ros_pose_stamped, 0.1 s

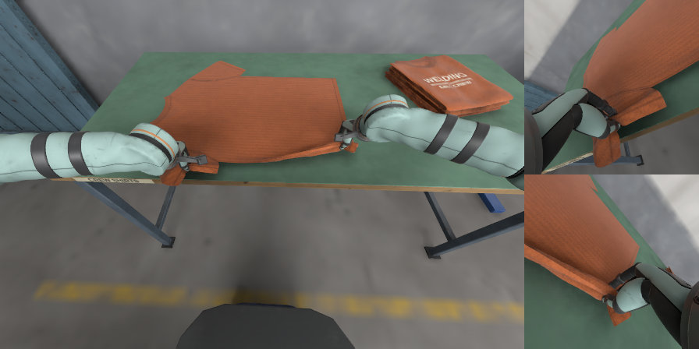R 609 -207 37, -1 0 -100, 100 0 -1, 0, tips 13 36 103, 17 48 105, 1 46 104. L 508 229 42, 0 0 -100, -95 -31 0, 0, tips 12 -37 103, 18 -45 105, 2 -45 103. Base. Head 3 42. Camera 190 4 474, 57 4 -82, 5 -100 -1
right_pose: {position: {x: 0.6093, y: -0.2066, z: 0.0367}, orientation: {x: -0.708, y: -0.707, z: 0.002, w: 0.003}}
right_gripper: {position: 0.0000}
right_thumb: {thumb_x: 0.0133, thumb_y: 0.0362, thumb_z: 0.1026}
right_index: {index_x: 0.0172, index_y: 0.0484, index_z: 0.1051}
right_middle: {middle_x: 0.0006, middle_y: 0.0459, middle_z: 0.1036}
left_pose: {position: {x: 0.5078, y: 0.2287, z: 0.0421}, orientation: {x: 0.809, y: -0.588, z: 0.000, w: 0.002}}
left_gripper: {position: 0.0000}
left_thumb: {thumb_x: 0.0120, thumb_y: -0.0369, thumb_z: 0.1025}
left_index: {index_x: 0.0180, index_y: -0.0451, index_z: 0.1049}
left_middle: {middle_x: 0.0018, middle_y: -0.0452, middle_z: 0.1035}
base: {forward: 0.0000, left: 0.0000, turn_left: 0.000}
head: {pan: 0.050, tilt: 0.734}

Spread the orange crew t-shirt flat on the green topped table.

right_pose: {position: {x: 0.5914, y: -0.2065, z: 0.0371}, orientation: {x: -0.708, y: -0.707, z: 0.003, w: 0.004}}
right_thumb: {thumb_x: 0.0183, thumb_y: 0.0700, thumb_z: 0.0805}
right_index: {index_x: 0.0163, index_y: 0.0229, index_z: 0.0908}
right_middle: {middle_x: 0.0041, middle_y: 0.0361, middle_z: 0.0980}
left_pose: {position: {x: 0.4910, y: 0.2286, z: 0.0437}, orientation: {x: 0.807, y: -0.590, z: -0.001, w: 0.002}}
left_thumb: {thumb_x: 0.0189, thumb_y: -0.0701, thumb_z: 0.0797}
left_index: {index_x: 0.0156, index_y: -0.0197, index_z: 0.0898}
left_middle: {middle_x: 0.0041, middle_y: -0.0346, middle_z: 0.0977}
base: {forward: 0.0001, left: 0.0001, turn_left: 0.000}
